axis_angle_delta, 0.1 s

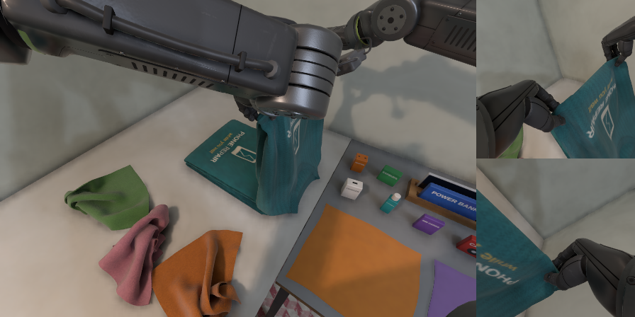R 613 -308 1115, 34 -8 -94, 81 52 25, 2, tips 16 27 105, 18 43 106, 2 40 106, -11 38 102, -24 74 92. L 460 -142 1116, 31 -31 -90, -91 -36 -19, 3, tips 11 -27 105, 18 -43 106, 7 -42 106, -11 -41 103, -23 -40 92. Base. Head -12 46. Camera 133 -18 1344, 68 -14 -72, -20 -98 0

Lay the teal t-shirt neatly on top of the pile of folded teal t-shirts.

right position: 1.6 1.5 -2.2; rotation: -0.61 -0.72 -0.32 1.5; gripper: 0.0; thumb: 0.1 3.2 -1.5; index: -0.3 -2.0 -1.0; middle: 0.3 -1.1 -0.6; ring: 0.0 0.0 0.0; little: 0.0 0.0 0.0
left position: 1.6 1.5 -2.3; rotation: -0.15 0.74 0.65 1.5; gripper: 0.0; thumb: 0.5 -3.3 -1.6; index: -0.2 1.9 -1.0; middle: -0.3 1.0 -0.6; ring: 0.1 0.2 -0.1; little: 0.0 0.0 0.0
base: 0.0 0.0 0.0
